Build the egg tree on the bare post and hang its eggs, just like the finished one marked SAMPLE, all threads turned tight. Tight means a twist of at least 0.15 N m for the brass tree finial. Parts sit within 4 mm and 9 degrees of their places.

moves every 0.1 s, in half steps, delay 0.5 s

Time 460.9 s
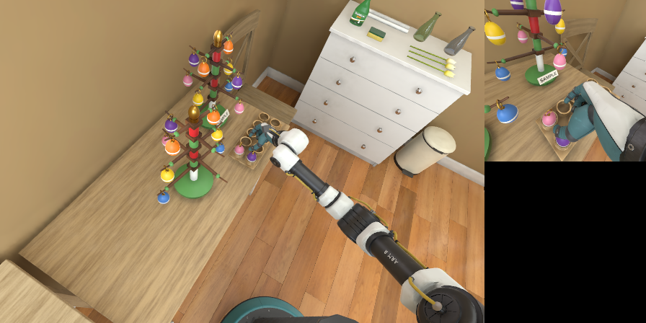C557 R544700395450586500500500600034t516513624i515580625m507543575r490540566l479539560e615664303

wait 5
R500496497
hold
hold
R495502497500498500500
R489512497
R480528496
R475540496
R471542494
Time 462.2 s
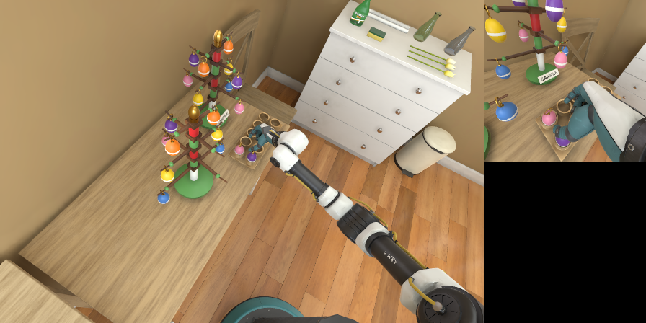C557 R544700395450587500500500600034t516513624i515580625m507543575r490540566l479539560e615664303

R472538495
R480528496501498499500
R486518496
hold
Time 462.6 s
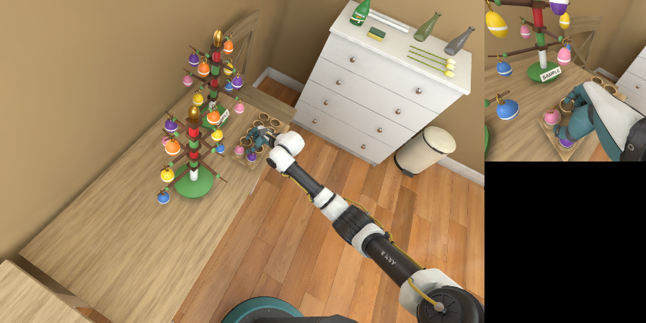C557 R541705395450587499499500600034t516513624i515580625m507543575r490540566l479539560e612665302

R497498497
hold
hold
Rt500505500i500495500
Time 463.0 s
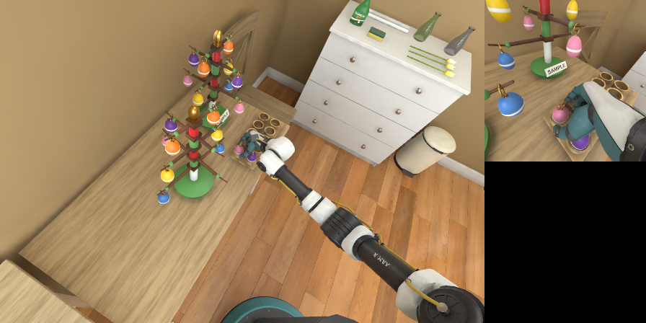C557 R536713395450587499498500600034t516513624i515580625m507543575r490540566l479539560e603667300

hold
R502496496
Rt500504500i500496500
Ri500496500
Rt500503500
Rt499504500i499496500
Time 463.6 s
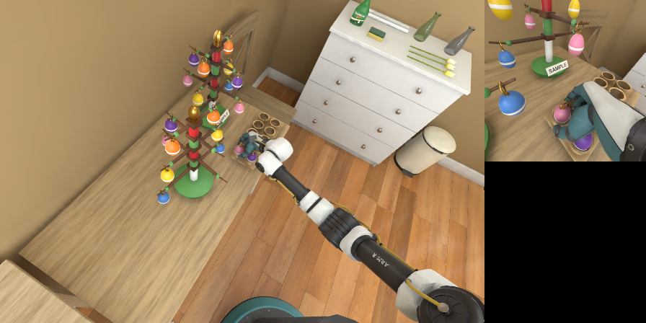C557 R535714395450587499498500600031t516515624i515578625m507543575r490540566l479539560e601667300

Rt499504500
Rt499504500i500501500
Rt500502500i501497500m500500499r500500499l500500499
Rt500502499i501496499m500500497r500500497l500500497
